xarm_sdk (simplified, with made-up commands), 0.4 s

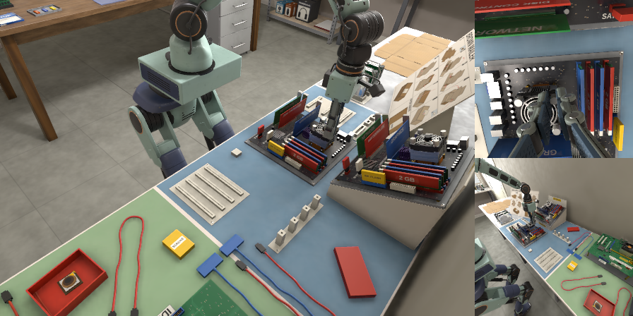R 505 87 96, 0 1 -100, 19 -98 -1, 10. Base. Camera 771 -612 630, -47 55 -69, 73 68 5
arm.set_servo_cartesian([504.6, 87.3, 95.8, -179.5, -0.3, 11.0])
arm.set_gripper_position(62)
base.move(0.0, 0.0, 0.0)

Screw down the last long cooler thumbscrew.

arm.set_servo_cartesian([504.7, 86.5, 96.0, -179.5, -0.4, 43.7])
arm.set_gripper_position(154)
base.move(0.0, 0.2, 0.0)
